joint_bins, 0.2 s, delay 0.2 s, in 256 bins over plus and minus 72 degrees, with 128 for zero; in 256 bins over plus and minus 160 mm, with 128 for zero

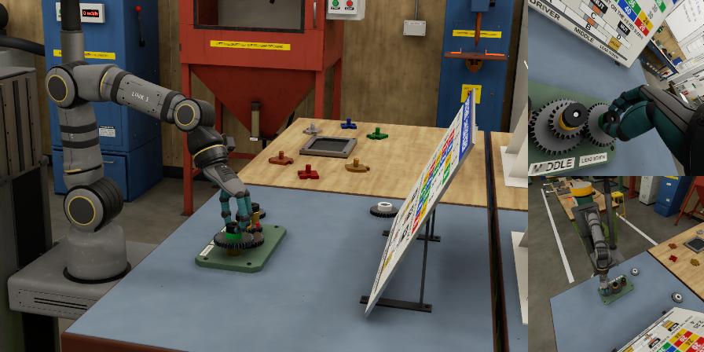R joints 1 -14 -15 115 -19 45 27, 424 -134 71, -1 1 -100, 83 -56 -2, 21, tips 13 24 104, 21 58 105, 5 59 105. Torso joints 358. Base. Camera 818 -1370 558, -25 92 -29, 96 27 1

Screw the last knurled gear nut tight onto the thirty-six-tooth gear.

128 145 132 109 127 158 167 22 127 124 130 128 132 129 128 131 129 128 128 128 128
